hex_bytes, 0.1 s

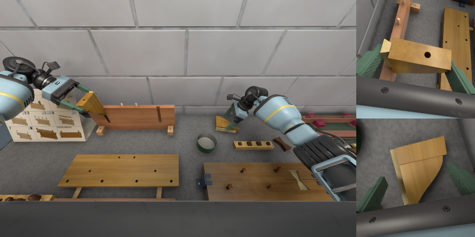R 289 519 471, -34 94 7, 20 0 98, 103. L -401 327 413, 76 65 0, -1 1 -100, 100. Base. Head 0 47. Camera 1400, 0 73 69, 100 0 0

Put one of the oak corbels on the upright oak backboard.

80080080080080080010578F7FC8668008008003ED800800800800800
